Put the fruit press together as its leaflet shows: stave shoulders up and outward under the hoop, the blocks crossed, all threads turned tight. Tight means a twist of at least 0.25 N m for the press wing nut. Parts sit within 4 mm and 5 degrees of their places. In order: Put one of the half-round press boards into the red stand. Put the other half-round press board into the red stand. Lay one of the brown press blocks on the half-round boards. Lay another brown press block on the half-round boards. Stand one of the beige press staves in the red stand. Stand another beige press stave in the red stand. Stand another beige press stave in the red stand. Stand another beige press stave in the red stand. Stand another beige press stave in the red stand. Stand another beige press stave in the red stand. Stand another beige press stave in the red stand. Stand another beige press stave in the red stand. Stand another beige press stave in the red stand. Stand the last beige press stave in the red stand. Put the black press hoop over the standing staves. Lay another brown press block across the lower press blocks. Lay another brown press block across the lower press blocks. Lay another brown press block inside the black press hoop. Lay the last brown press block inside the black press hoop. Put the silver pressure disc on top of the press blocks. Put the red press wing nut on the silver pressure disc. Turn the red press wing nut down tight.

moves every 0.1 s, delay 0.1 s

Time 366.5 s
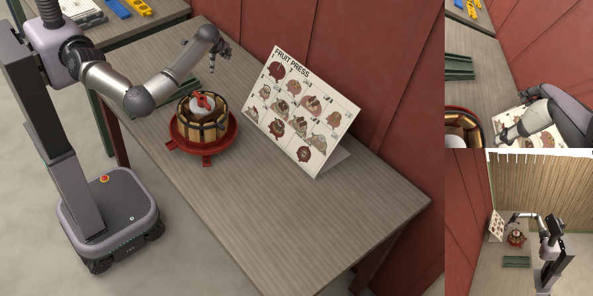C551 R496741543500600500541500591080t513492604i517586605m504582605r489583604e443713466

hold
hold
Rr500501500
hold
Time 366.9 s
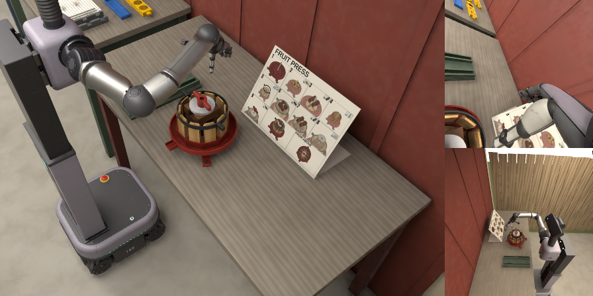C551 R496741543500600500541500591081t513490603i518587605m504589605r490590602e443713466

hold
hold
hold
hold
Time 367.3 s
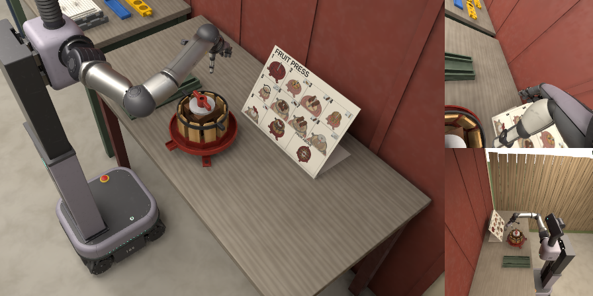C551 R496741543500600500541500591081t513489603i518587605m504589605r490590602e443714466

hold
hold
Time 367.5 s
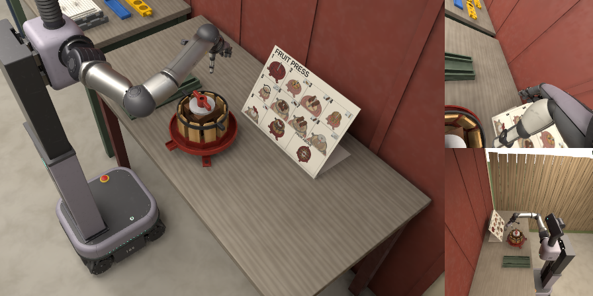C551 R496741543500600500541500591081t513489603i518587605m504589605r490590602e443714466

hold
hold
hold
hold
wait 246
done
